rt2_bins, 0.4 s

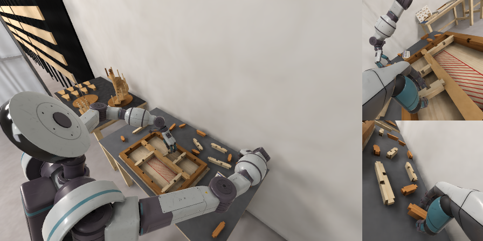R 954 -338 808, 0 0 -100, 64 77 0, 33, tips 21 31 153, 33 85 155, 9 85 154. L 663 142 847, 0 0 -100, 1 100 0, 19, tips 21 -37 153, 34 -77 154, 9 -77 154. Base. Camera 135 -567 1848, 53 57 -63, 69 -72 -6

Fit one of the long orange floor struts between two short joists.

0 128 128 128 128 128 128 183 128 128 128 128 128 128 128 128 128 128 128 122 128 128 128 248 128 128 128 128 128 128 128 128 128 128 128 128
